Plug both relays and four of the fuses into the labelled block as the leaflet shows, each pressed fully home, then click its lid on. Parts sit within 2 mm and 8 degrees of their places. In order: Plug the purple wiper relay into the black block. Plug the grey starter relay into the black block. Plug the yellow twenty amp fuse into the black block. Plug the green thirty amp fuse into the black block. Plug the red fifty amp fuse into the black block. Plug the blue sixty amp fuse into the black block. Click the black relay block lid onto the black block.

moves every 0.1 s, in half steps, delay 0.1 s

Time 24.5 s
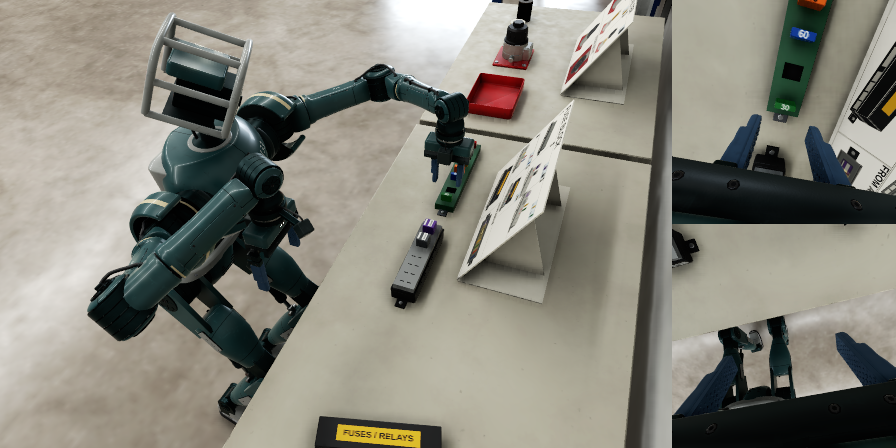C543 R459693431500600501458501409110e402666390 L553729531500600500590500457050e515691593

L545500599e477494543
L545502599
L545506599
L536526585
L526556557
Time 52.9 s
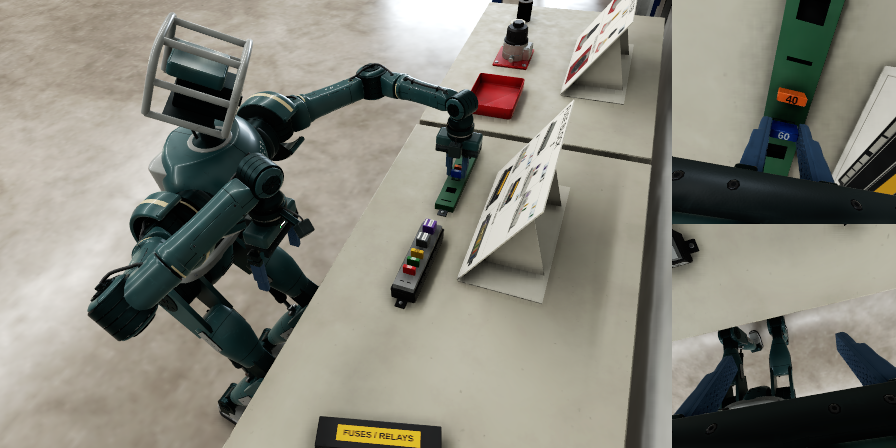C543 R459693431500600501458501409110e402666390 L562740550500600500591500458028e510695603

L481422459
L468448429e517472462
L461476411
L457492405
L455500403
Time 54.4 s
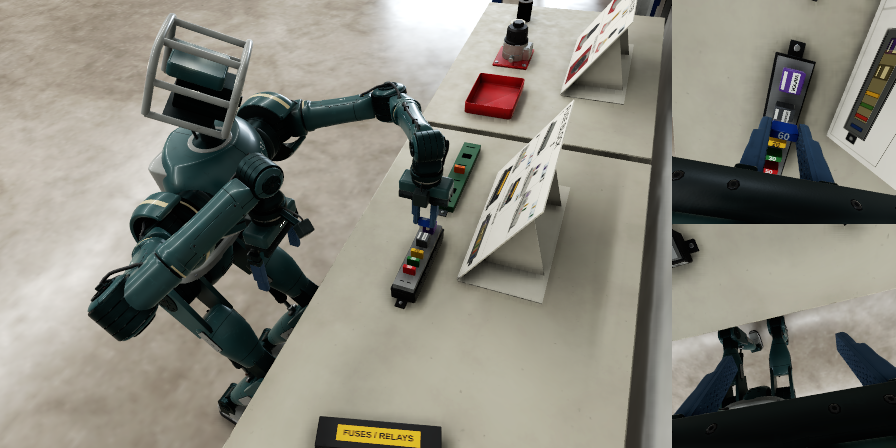C543 R459693431500600501458501409110e402666390 L532723484500600501591501458028e519685556

L457500403498500498500
L459510411
L464522423
L477534449
L489540476e495516482
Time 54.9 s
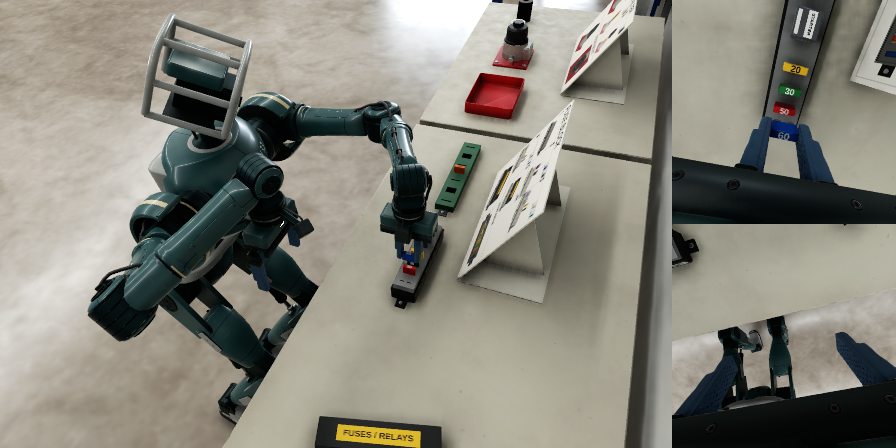C543 R459693431500600501458501409110e402666390 L520726459500600500591500458028e513685533

L498530494e502510498
Le502504502
hold
hold
L500506502
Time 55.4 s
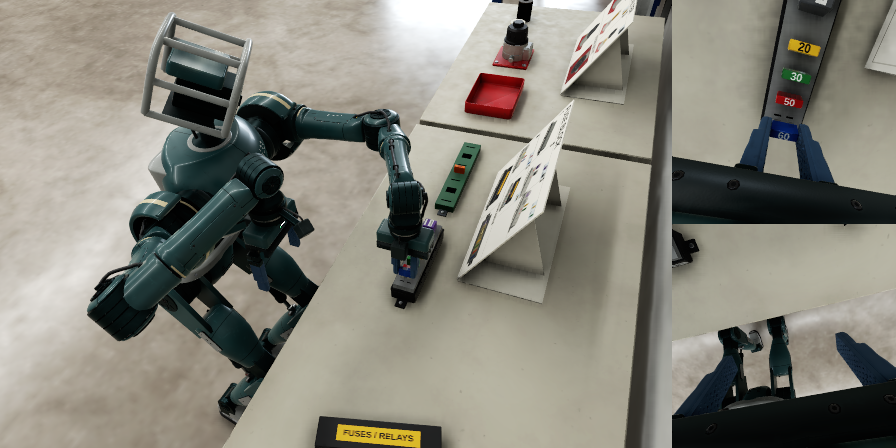C543 R459693431500600501458501409110e402666390 L519732456501600500591499458028e513687531

L500514502
L500520500
L500520500
L500512500
L500506500
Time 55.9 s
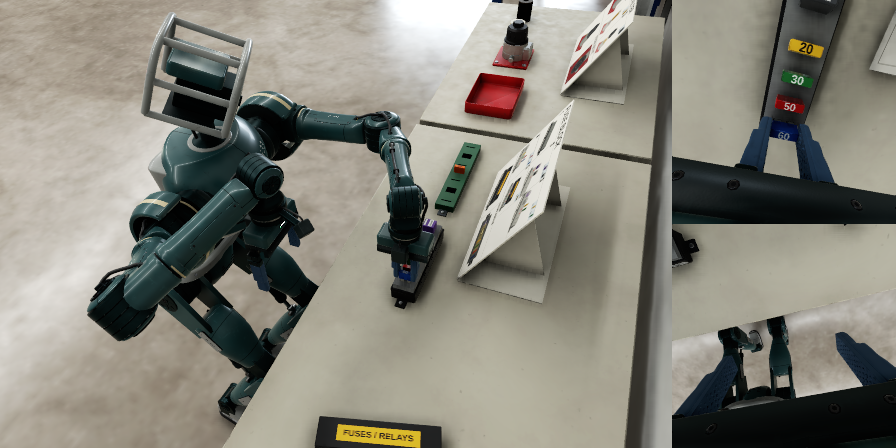C543 R459693431500600501458501409110e402666390 L519735457500600500591499458028e513689531

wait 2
L500512500
L500520500
L500522500
L500524500
L500524500
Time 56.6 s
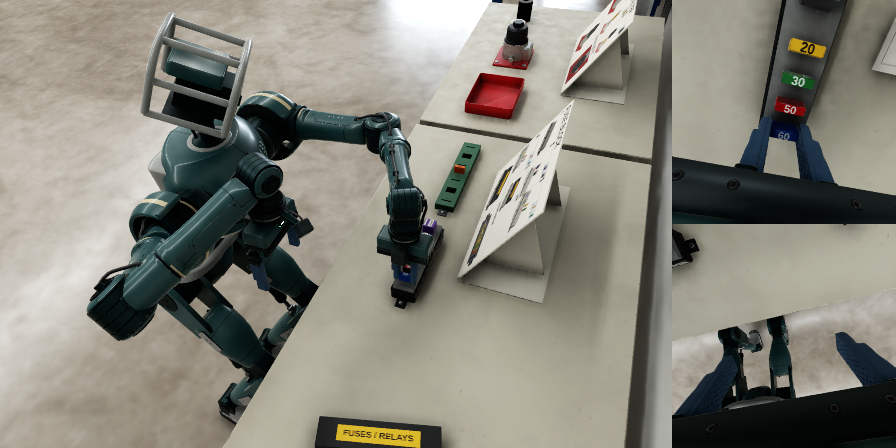C543 R458693431500600501458501409110e402666390 L519736457501600499591499458028e513690531

hold
L500508500
L500500500
L500498500
hold
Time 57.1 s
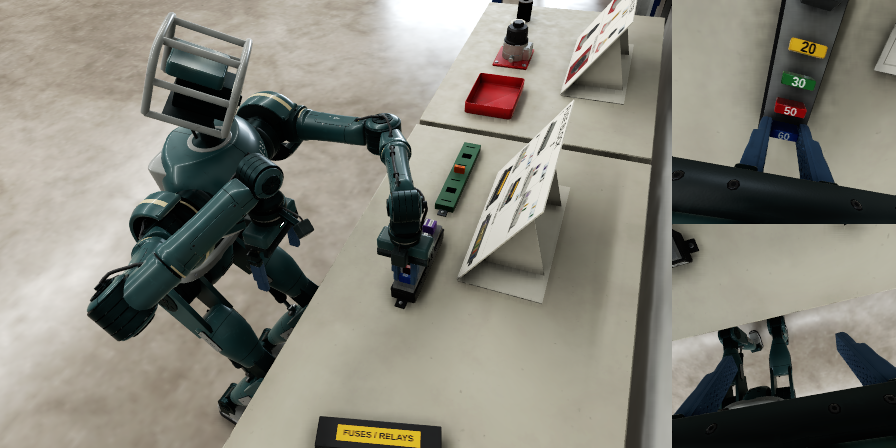C543 R459693431500600501458501409110e402666390 L519737457500600500591499458028e513690531

hold
L500496500500500500510
L500496500500500500507
L500498500
hold
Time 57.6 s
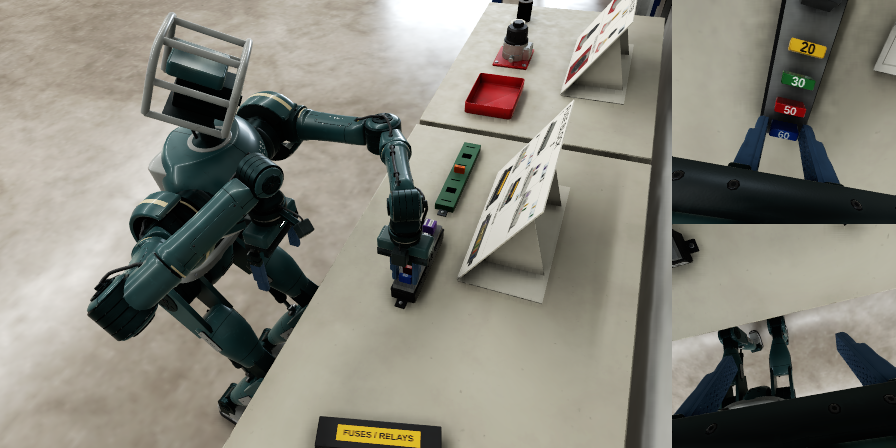C543 R459693431500600501458501409110e402666390 L519737457500600500591500458035e513690531

R508506490500500500475 L500486500500500500515
R519518469 L500458500
R527526455 L498436516e500464512
R531528451500502500500 L495428546e509456540
R533526453500510500500 L492438576
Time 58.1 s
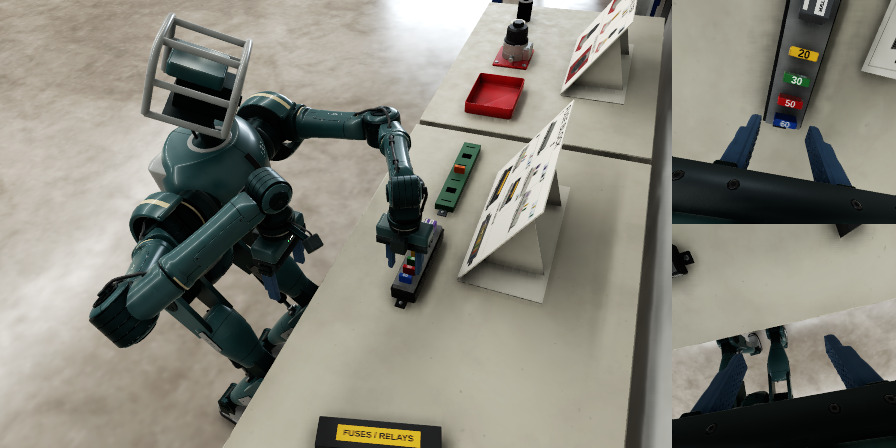C543 R463697424500600501458501409085e402668388 L519727459501600500591499458050e513686532

R533526453500522500500 L489460596
R535528451500540500500 L489476608e523486605
R535528449500558498500 L489484612e513476612
R533528451498570498500 L487486612e505484610
R533528451498576500500 L485488612e499500606
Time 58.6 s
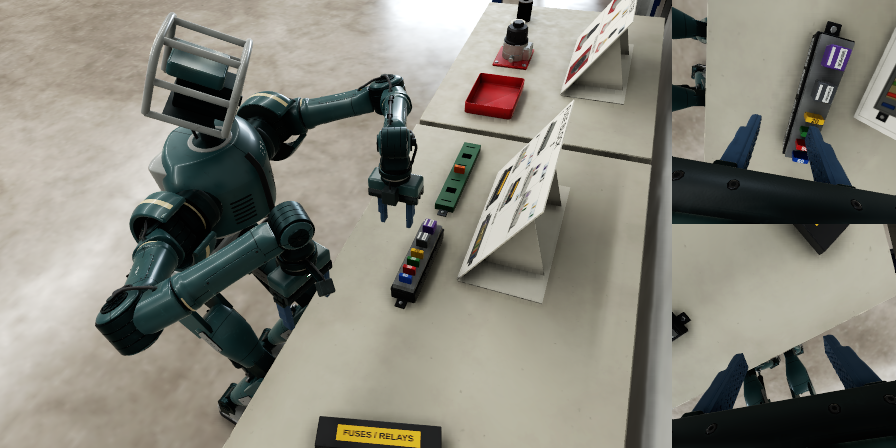C543 R472704411500600501428501430085e404672387 L516718486501600499591499458050e518679557

R535528453500580500500 L487486612e491502606
R533528451500582500500 L489486614
R533528451498582498500 L487486612e473496607
R533528451498582498500 L487486612e463494607
R533528451500584500500 L487486614e455502607
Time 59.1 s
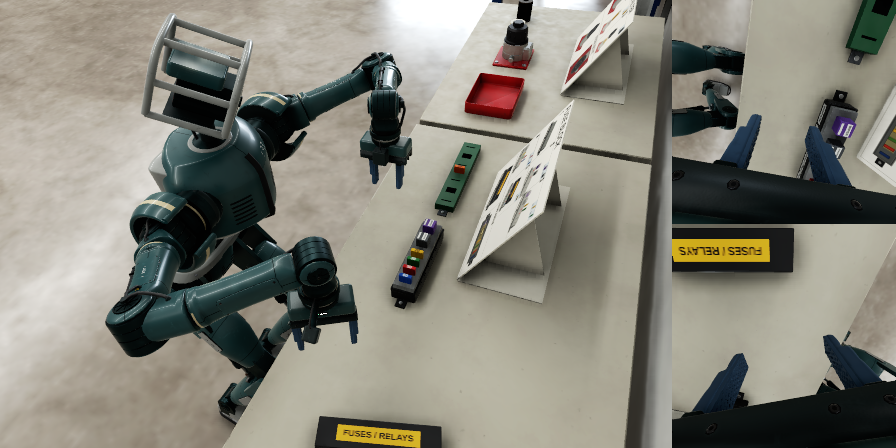C543 R481712397501600500400500498085e407674387 L513714516501600499591499458050e515679586

R533528451500584500500 L487486614
R535528451500582500500e524496507 L487488608
R533530451500582500500e526498507 L489488602
R533528451498582500500 L491490588
R533528451498582500500 L492492568
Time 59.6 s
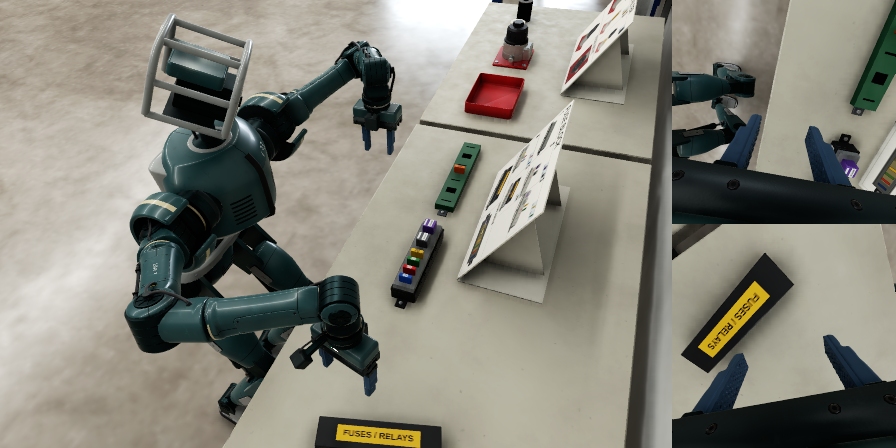C543 R489720384500600500428500570085e414674389 L510710545501600499591499458050e502683612

R535530451500582498500 L495496542
R533532453500580498500 L499498518
R529536457500574500500
R525538463500564500500
R519536473500548500500
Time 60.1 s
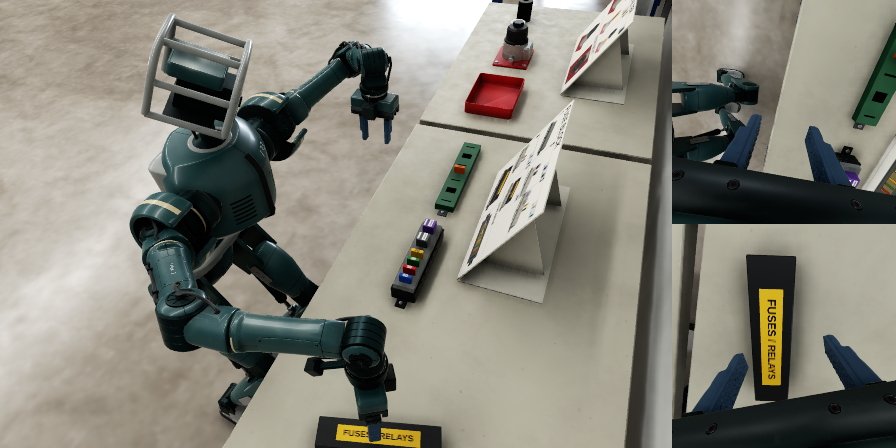C543 R497729371500600501493499600085e424677391 L509709552500600500591500458050e496686620

R512532484498532500500
R504522492498516500500
R502510498
hold
R500500502500500498500
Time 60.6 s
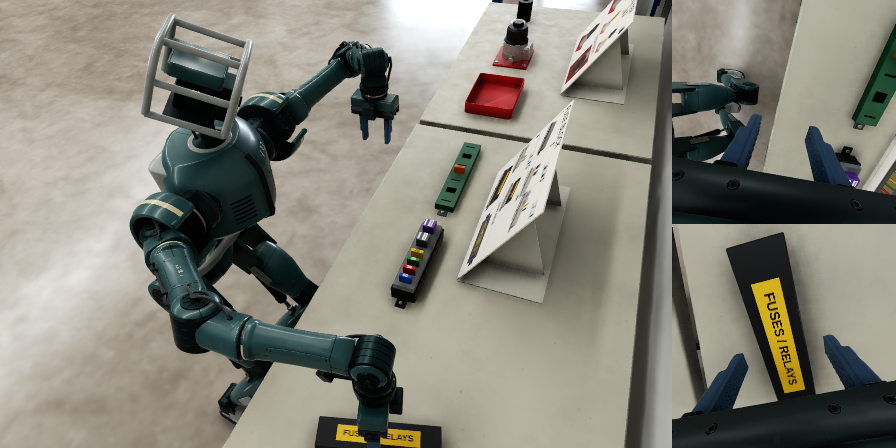C543 R499735368500600500514500599085e428681392 L509709552500600500591500458050e496686619

hold
R500500500500500500500
R502516498
R506544496
R508556494 L500500500
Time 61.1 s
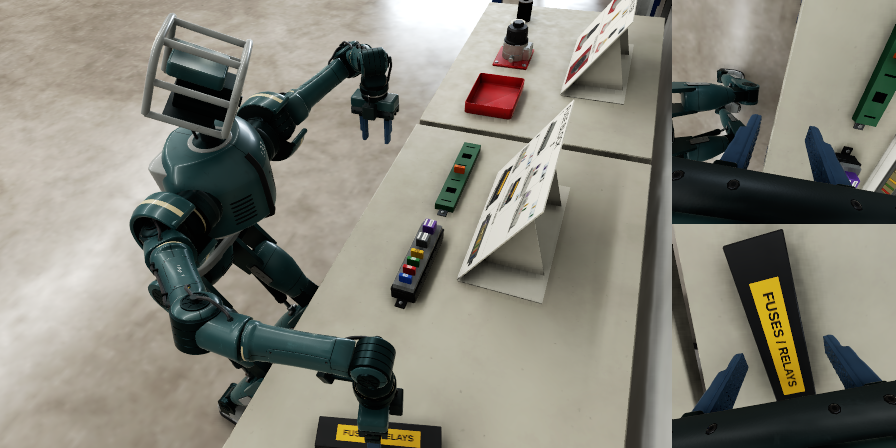C543 R500738368500600500514500599085e428681392 L509709552500600500591500458050e496686619

R506546496
R504526498
hold
R500502500
hold
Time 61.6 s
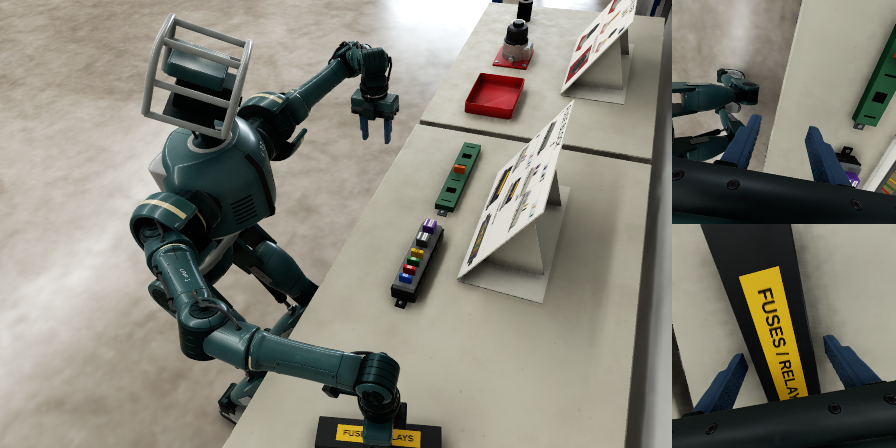C543 R501746367500600500514500599085e430686392 L509709552500600500591500458050e496686619

hold
R500500500500500500460
R500500500500500500460
R500500500500500500460
R500500500500500500460
R500500500500500500460
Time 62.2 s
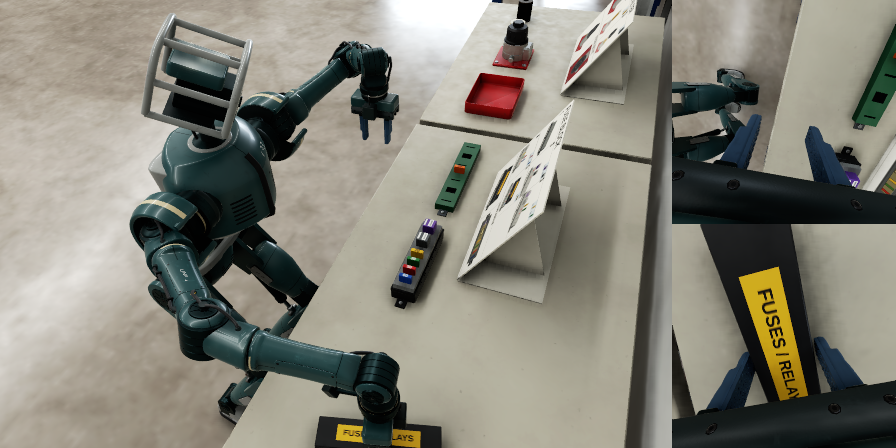C543 R501746367500600500514500599061e430686392 L509709552500600500591500458050e496686620

R500500500500500500460
R500500500500500500490
R500500500500500500490
R500488500500500500490
R500466500
R500438506
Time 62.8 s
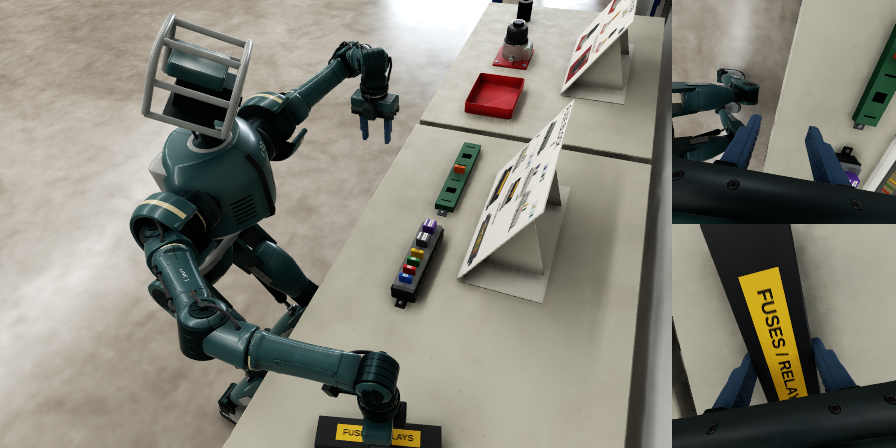C543 R501744367500600500514500599057e430685392 L509709552500600500591500458050e496686620

R501412518500502500500e500456510
R501414540500510500500e496454508
R504436568500520502500e490460508
R505466588500530502500
R505488598500540502500
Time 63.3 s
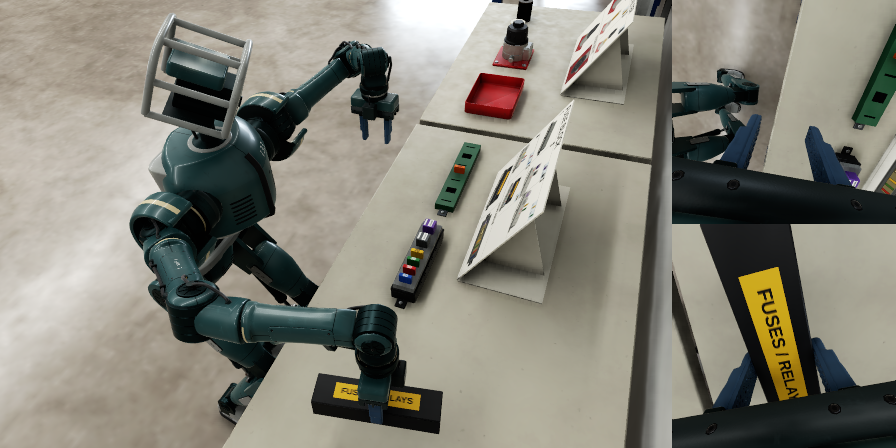C543 R502726378500600500525500597057e428676394 L509709552500600500591500458050e496686619

R505498604502546500500
R507500606502550500500
R507500604500552500500
R507500602500554500500
R505500602500554500500
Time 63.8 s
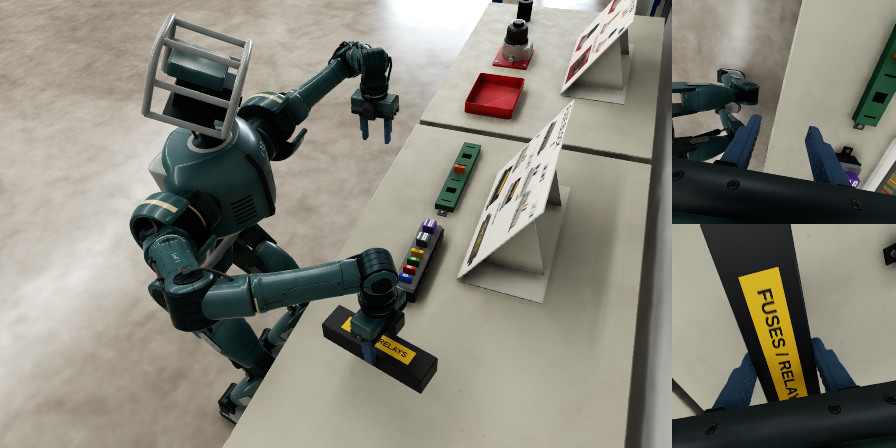C543 R504725406500600499564500577057e428671396 L509709552500600500591500458050e496686619

R505502604500554502500e527474529
R507500604500554500500e531472533
R507500604500554500500e531474535
R505500602502552500500e535476541
R507500602502552500500
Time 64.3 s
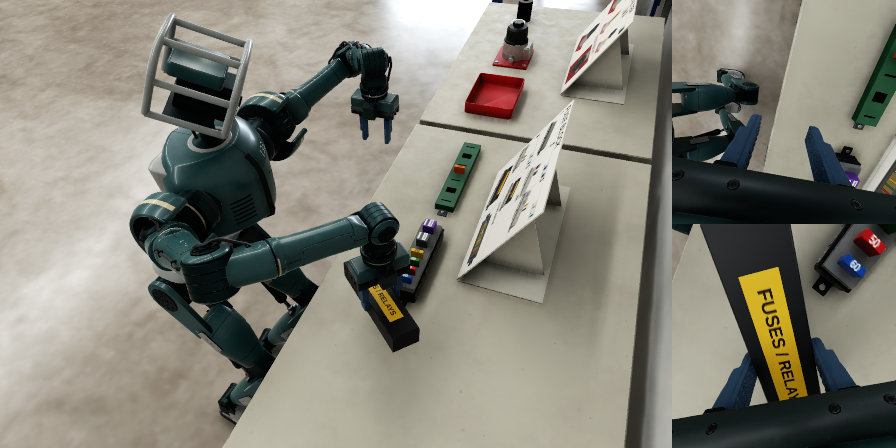C543 R506725434500600500593500536057e436664403 L509709552500600500591500458050e496686620

R507500602500554500500
R507500602500554500500
R507500602500552500500
R507500604500552500500
R507500600500548500500
